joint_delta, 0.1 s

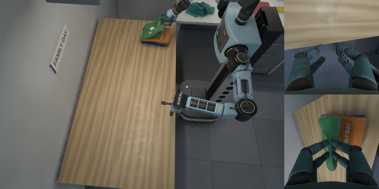R joints 96 78 -103 136 54 -72 -108, 459 -276 965, 54 -8 -84, -83 12 -54, 1, tips 19 -11 129, 19 6 127, -19 7 128, -19 -11 130. L joints 92 93 -99 107 -80 82 -84, 379 419 931, -3 -21 -98, -11 -97 21, 34, tips 18 25 131, 19 -25 131, -19 -25 131, -19 25 131. Torso joints 697. Base. Camera 553 878 2039, 3 -44 -90, -100 -6 0

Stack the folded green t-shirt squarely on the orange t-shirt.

R459523470545393520556499t500520489i500474482m500472481r500532478 L500500500500500500500501t500500500i500500500m500500500r500500500
